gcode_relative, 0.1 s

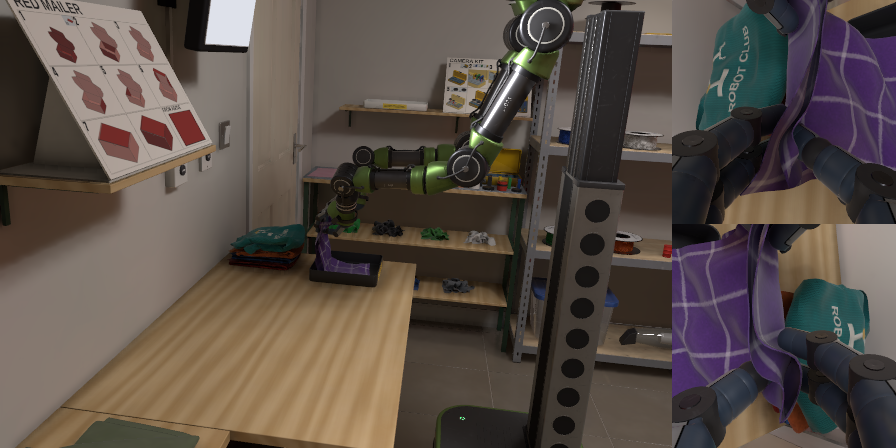R 643 -82 160, 64 43 -64, 71 0 71, 0, tips 0 -5 147, 12 5 148, -12 5 147. L 644 9 158, 60 -54 -59, -71 -1 -71, 0, tips 0 6 146, 12 -4 147, -12 -4 148. Base. Camera 302 1810 678, 16 -95 -27, -98 -18 4

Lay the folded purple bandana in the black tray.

T1 G91 G1 X-0.6 Y0.0 Z-4.4 A-0.2 B0.0 C0.0 S0.0
T2 G91 G1 X-1.8 Y-0.3 Z-4.5
